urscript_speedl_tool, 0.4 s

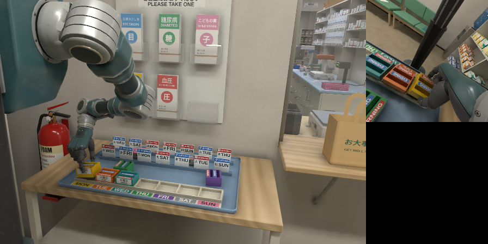R -337 463 956, 15 99 -6, -21 -3 -98, 35, tips 15 12 124, 15 79 125, 6 45 63, -10 42 56, -22 42 51. Base. Camera 527, 1 28 96, 100 -3 0

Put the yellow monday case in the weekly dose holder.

speedl(in_tool([-0.017, 0.000, 0.016, -0.01, -0.05, 0.00]), a=5)
rq_move(203)
set_thumb([0.000, 0.000, 0.000])
set_index([0.000, 0.000, 0.000])
set_middle([0.000, 0.000, 0.000])
set_ring([0.000, 0.000, 0.000])
set_little([0.000, 0.000, 0.000])
set_base([0.000, 0.000, 0.000])
